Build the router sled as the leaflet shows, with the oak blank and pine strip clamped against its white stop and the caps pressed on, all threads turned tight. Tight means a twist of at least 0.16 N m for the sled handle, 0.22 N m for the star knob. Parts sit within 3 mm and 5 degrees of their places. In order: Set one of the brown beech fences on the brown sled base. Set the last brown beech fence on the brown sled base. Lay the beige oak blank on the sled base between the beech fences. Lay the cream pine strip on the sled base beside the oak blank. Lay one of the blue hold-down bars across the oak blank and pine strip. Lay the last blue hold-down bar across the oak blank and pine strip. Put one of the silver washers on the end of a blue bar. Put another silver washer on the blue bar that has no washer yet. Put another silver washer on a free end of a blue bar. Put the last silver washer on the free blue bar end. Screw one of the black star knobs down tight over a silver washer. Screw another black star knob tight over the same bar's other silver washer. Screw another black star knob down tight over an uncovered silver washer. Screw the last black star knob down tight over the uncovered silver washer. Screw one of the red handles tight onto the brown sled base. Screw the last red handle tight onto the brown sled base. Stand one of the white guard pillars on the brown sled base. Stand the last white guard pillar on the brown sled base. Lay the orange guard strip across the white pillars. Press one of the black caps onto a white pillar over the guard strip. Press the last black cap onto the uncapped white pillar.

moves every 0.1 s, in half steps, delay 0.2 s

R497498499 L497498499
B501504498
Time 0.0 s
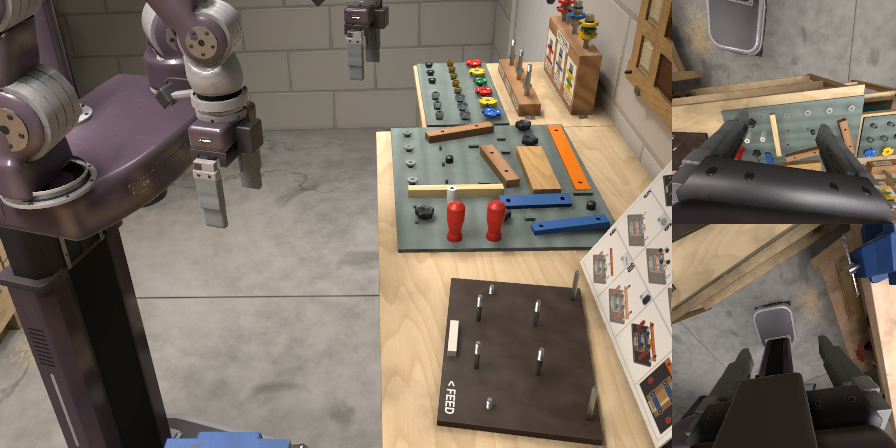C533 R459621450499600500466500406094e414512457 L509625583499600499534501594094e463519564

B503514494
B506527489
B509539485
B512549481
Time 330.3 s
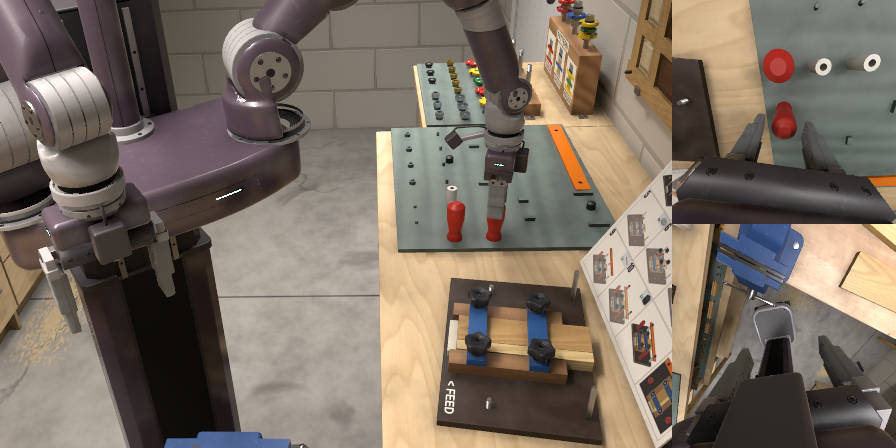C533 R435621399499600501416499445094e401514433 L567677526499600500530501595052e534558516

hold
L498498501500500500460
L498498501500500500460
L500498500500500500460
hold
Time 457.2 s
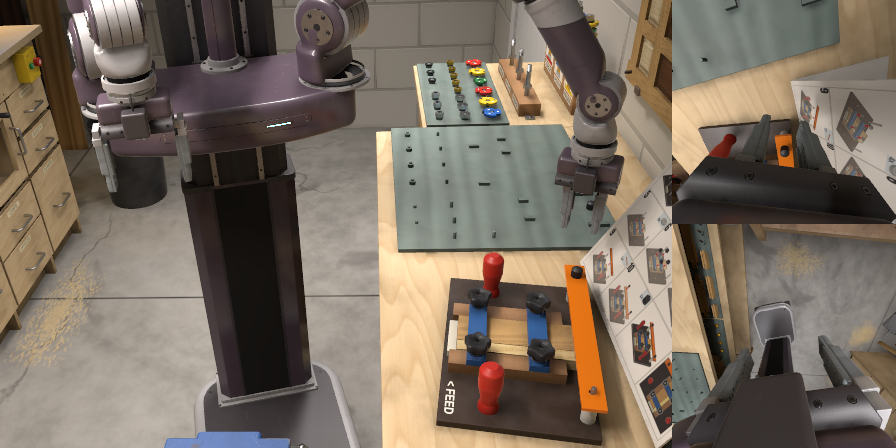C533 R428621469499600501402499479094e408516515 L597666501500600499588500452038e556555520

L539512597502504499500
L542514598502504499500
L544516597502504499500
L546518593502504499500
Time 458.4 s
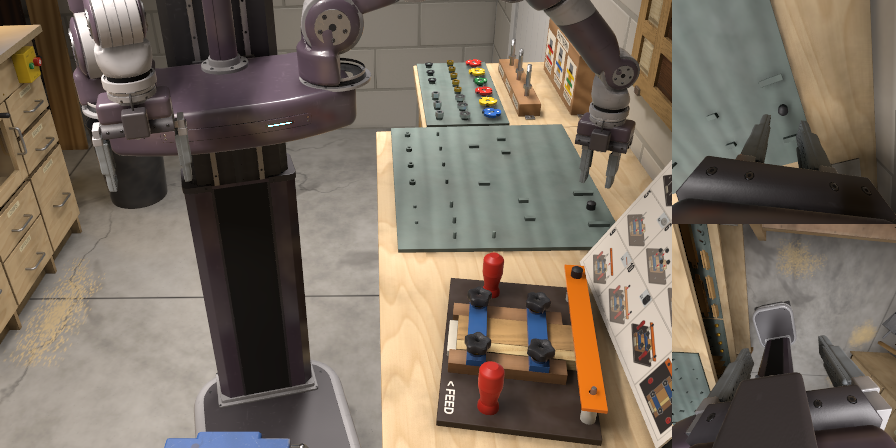C533 R428621469499600501402500479094e408516515 L621676549500600500584500446038e570571549

hold
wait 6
L499498498
hold
hold
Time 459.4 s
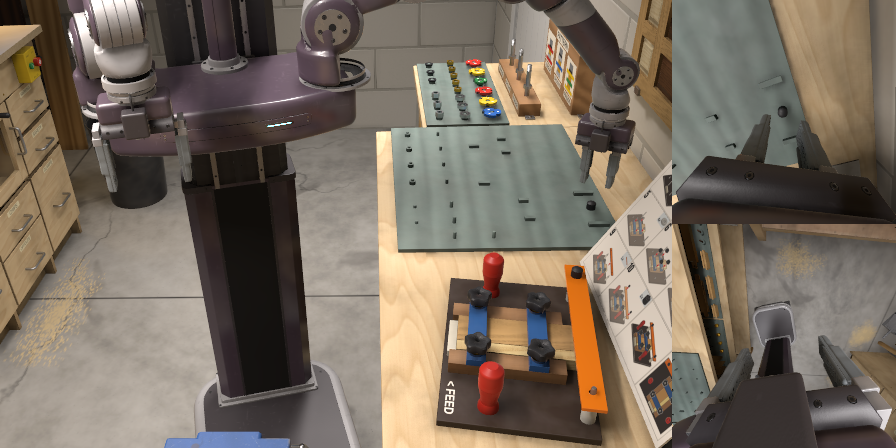C533 R428621469499600501402499479094e408516515 L621676549500600500584500446038e570571549

hold
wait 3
L496508500
L496520500
L495536503
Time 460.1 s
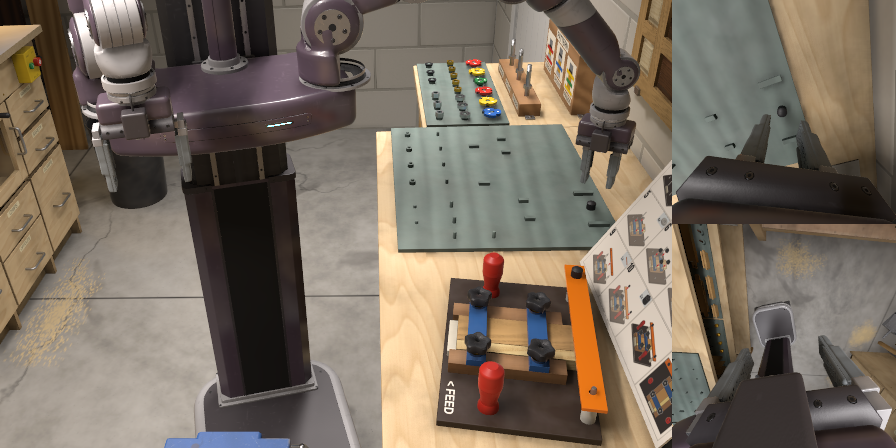C533 R428621469499600501402499479094e408516515 L621677548500600500584500446038e570572549

L495546503498500501500
L496544502
L498534501500500500500
L498522501
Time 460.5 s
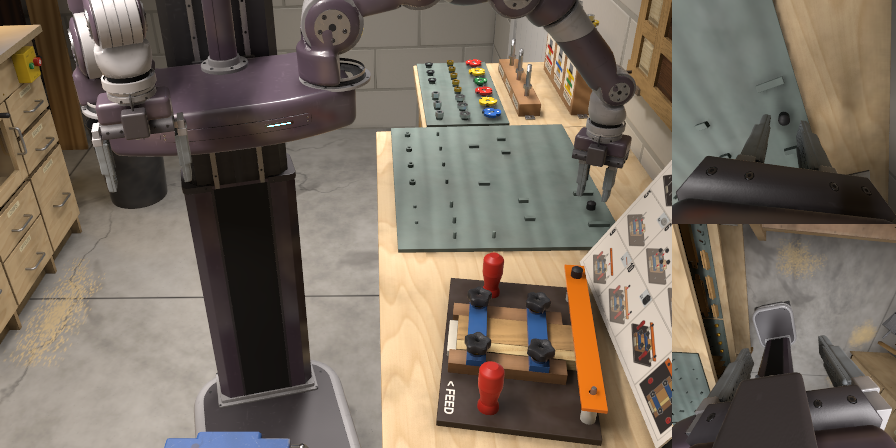C533 R428621469499600501402499479094e408516515 L620686549499600499584501446038e571580549

L497510499
L497504499
hold
hold
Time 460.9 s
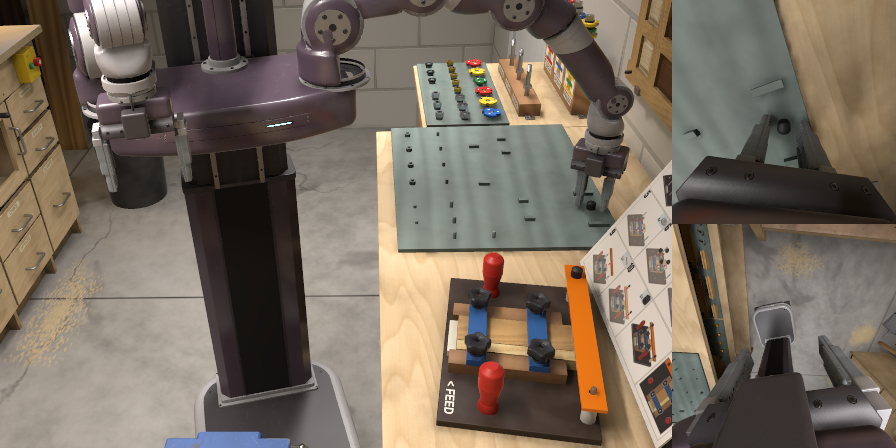C533 R428621469499600501402499479094e408516515 L620690549499600500584501446038e571583549

L498496501500500500462
hold
hold
hold
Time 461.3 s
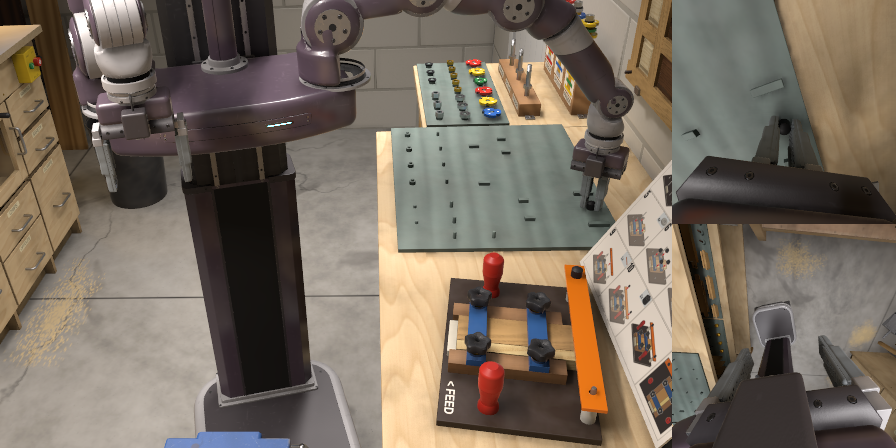C533 R428621469499600501402499479094e408516515 L620690549499600500584501446017e571583549

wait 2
L498490501
L497480499
L495464498
L492452493
L485446476
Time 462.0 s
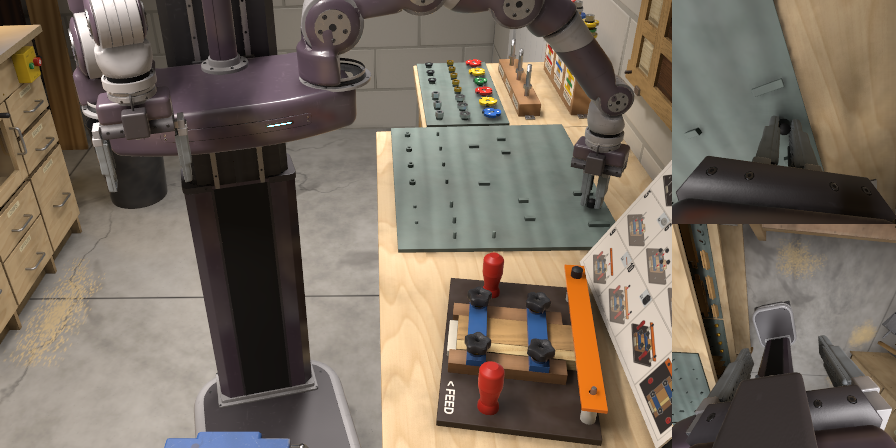C533 R428621469499600501402499479094e408516515 L620687549499600500584501446017e571579549

L475446459500498500500
L466450439
L456458424500498500500
L451464415
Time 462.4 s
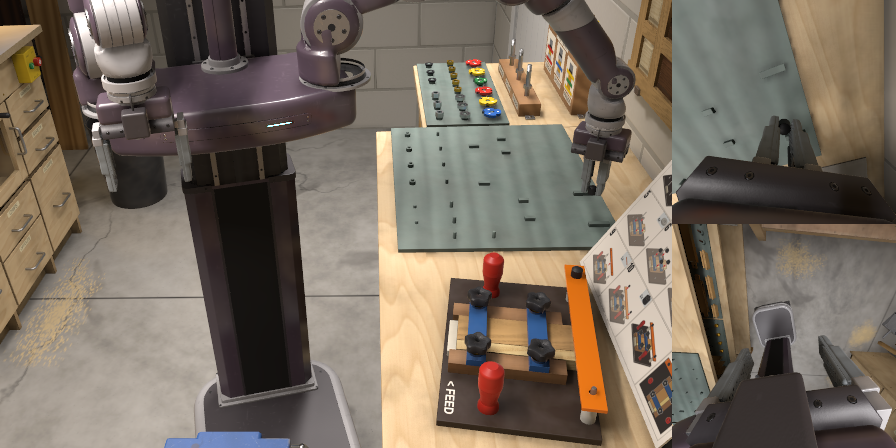C533 R428621469499600501402499479094e408516515 L617676542500600500585500447017e567566544

L451470411498498501500
L452478417
L458482427
L470488450
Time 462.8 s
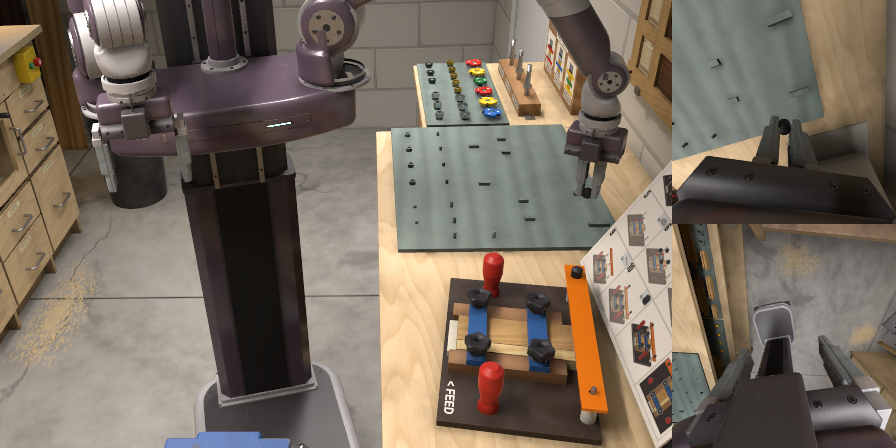C533 R428621469499600501402499479094e408516515 L607669524500600500586500448017e562557533

L481494469498498501500
L491496484
L495498496500500500500
hold
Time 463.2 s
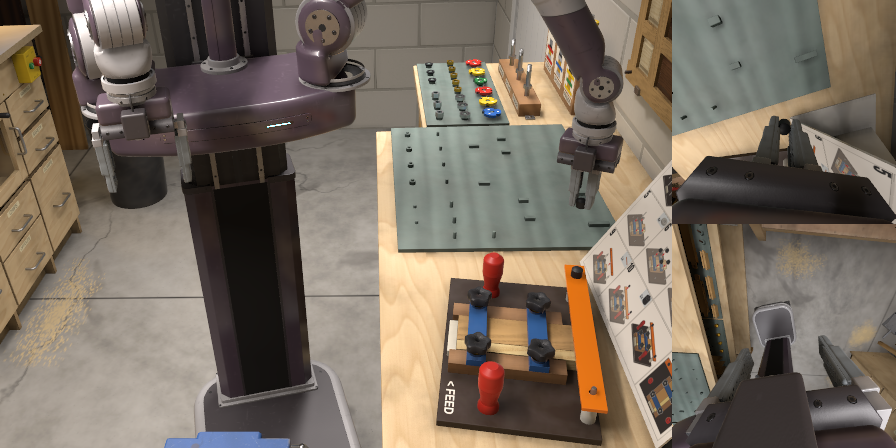C533 R428621469499600501402499479094e408516515 L601667514500600500586500449017e559555528

hold
B501500499
B509499490
B523497474
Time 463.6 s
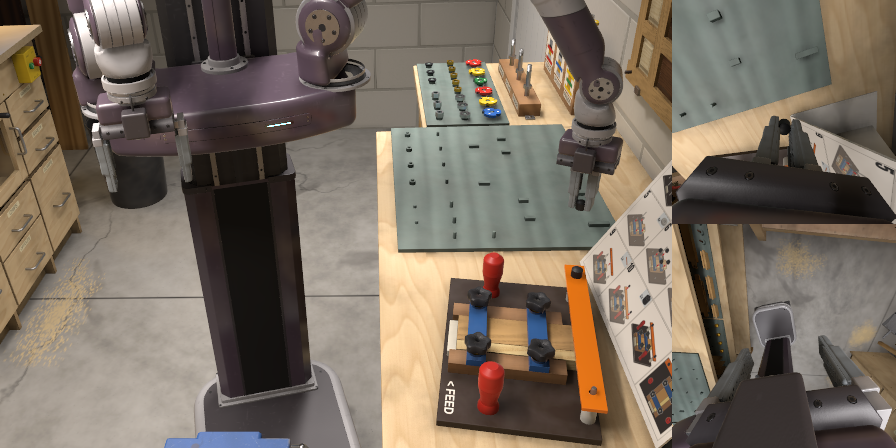C533 R428621469499600501402499479094e408516515 L601667514500600500586500449017e559555528

B537494457
B546492447
B548492445
B542494452
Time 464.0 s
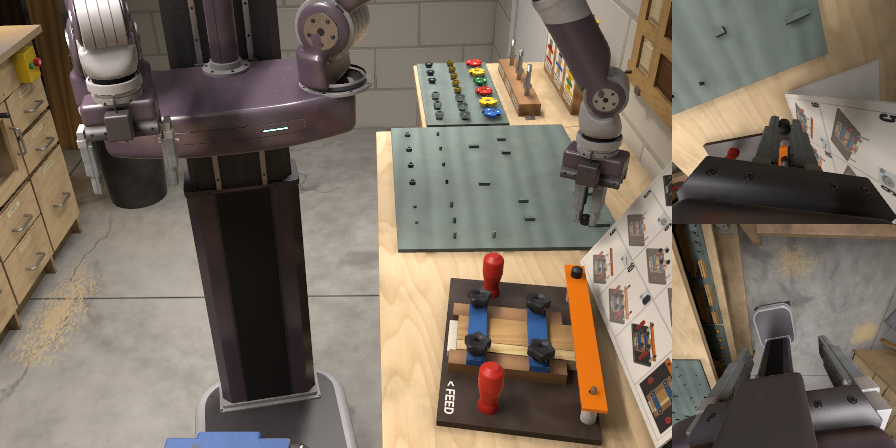C533 R420620461499600500401499488094e404516504 L597667489500600499581500441017e556556500

B530496465
B514498483
hold
hold
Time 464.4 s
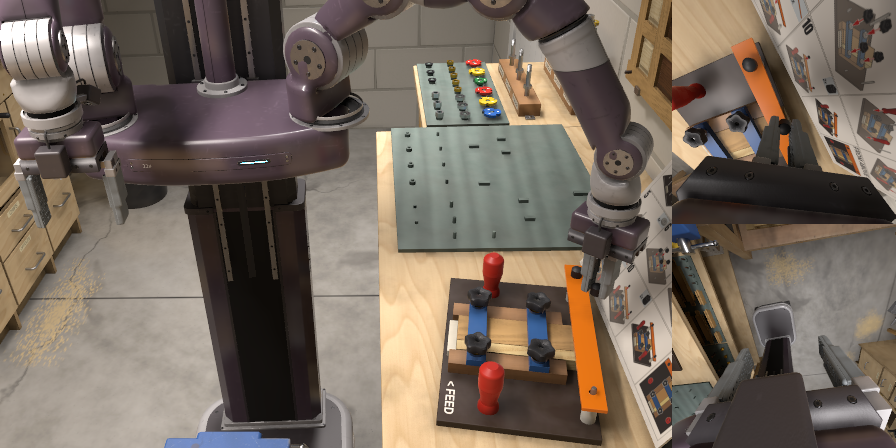C533 R409621445500600502400500501094e400515497 L588667451500600501572501431017e550555475

hold
hold
hold
hold
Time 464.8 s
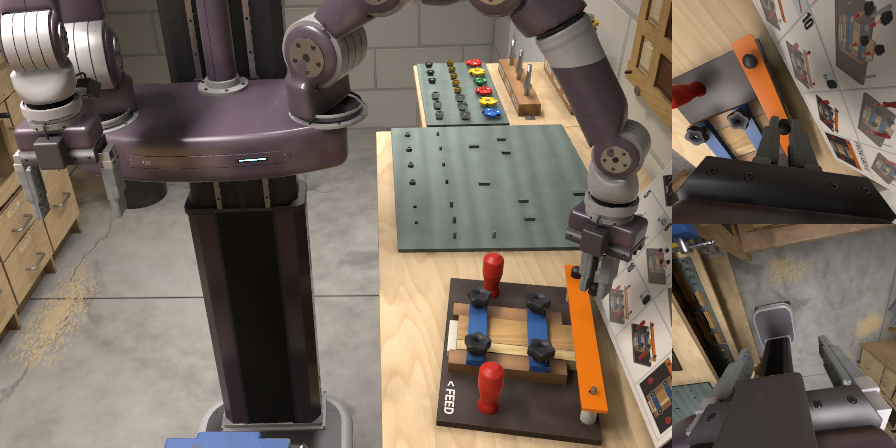C533 R409620448499600501400499501094e400516496 L588667453500600500572500431017e550555475

hold
hold
hold
L494496489
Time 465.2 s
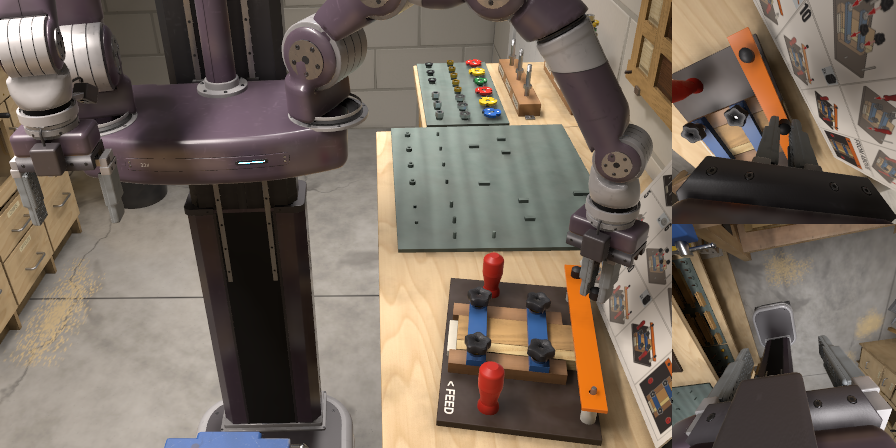C533 R409621447499600501400499501094e400516496 L588667452500600500572500431017e550555475

L490494474
L483492452500498500500
L477492433
L473494417500498500500
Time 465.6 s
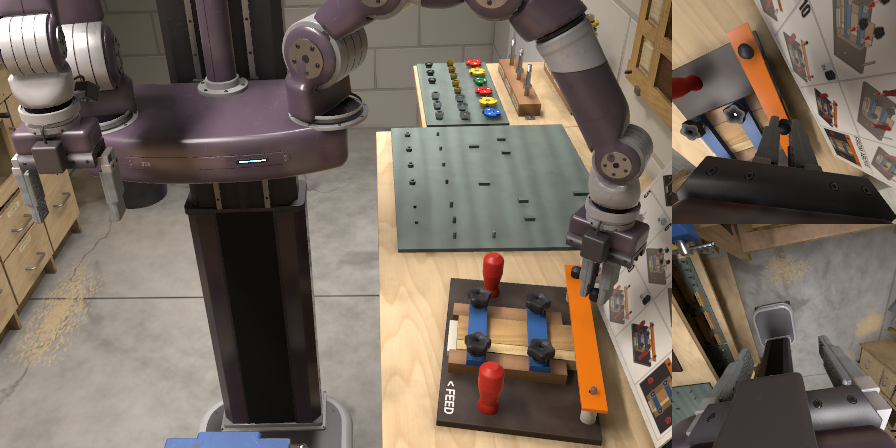C533 R409621447499600501400499501094e400516496 L587666448500600500573500431017e549556472

L471496406
L470502404498498501500
L471508409498496501500
L476516427
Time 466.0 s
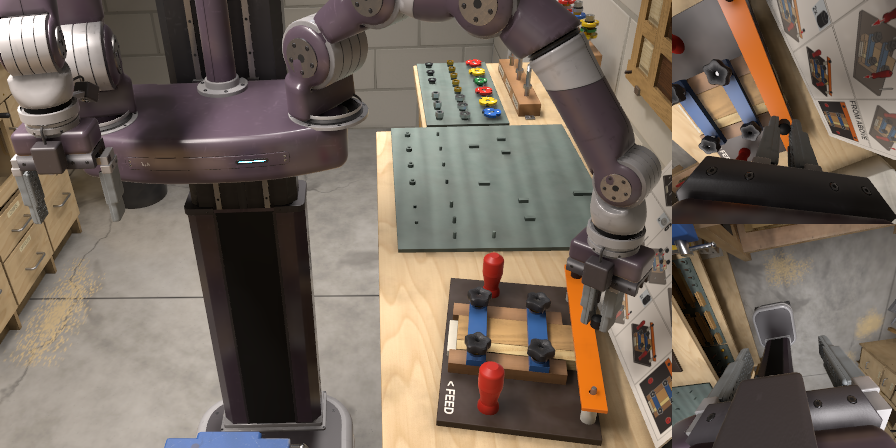C533 R409621447499600501400499501094e400516496 L581666429500600501574501432017e544561461

L482520446
L488518470
L494512489
L497504499
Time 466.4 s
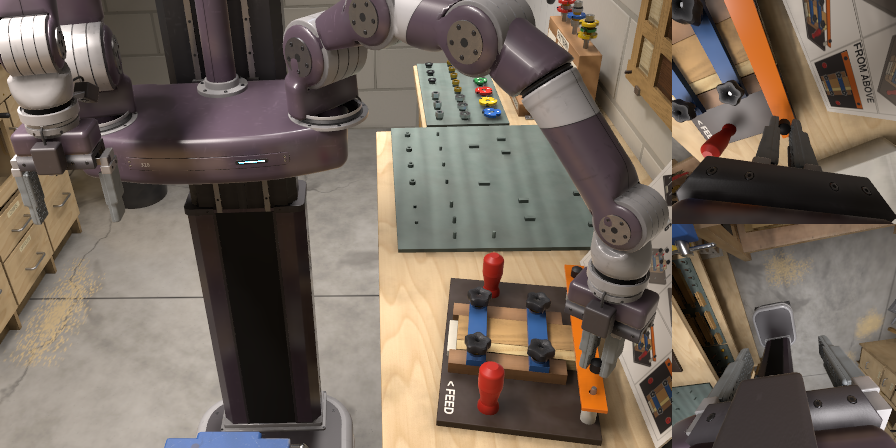C533 R409621447499600501400499501094e400516496 L577670414499600501575501433017e541569454

hold
hold
hold
hold
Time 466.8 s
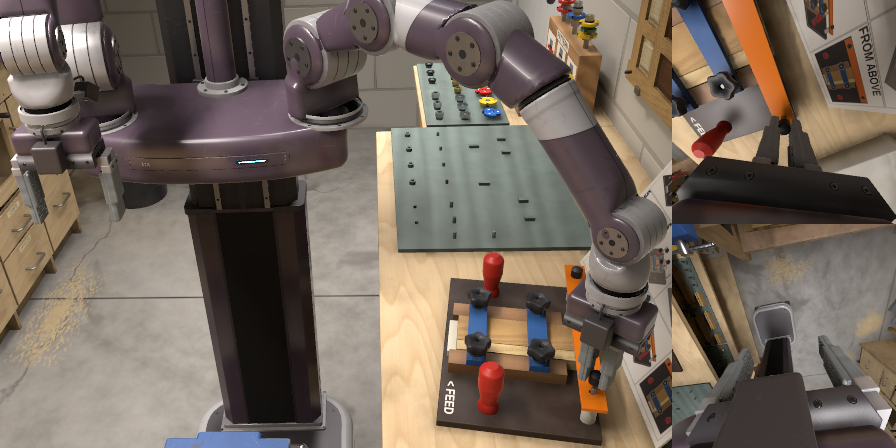C533 R409621447499600501400499501094e400516496 L576671413499600501575501433017e541569454

hold
hold
hold
hold
hold
L497498504
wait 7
L498500501
L498502501
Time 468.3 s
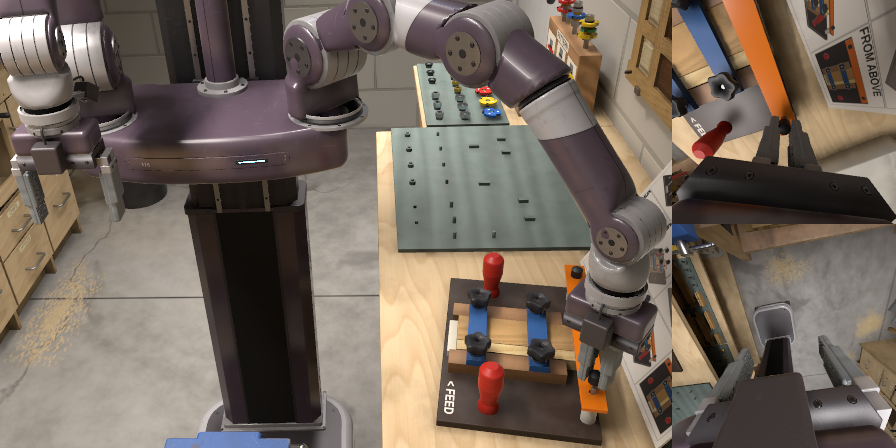C533 R409621447499600501400499501094e400516496 L576671414499600501575501433017e541569454

L498504501
L498506501497500499500
L498508501
L498510501
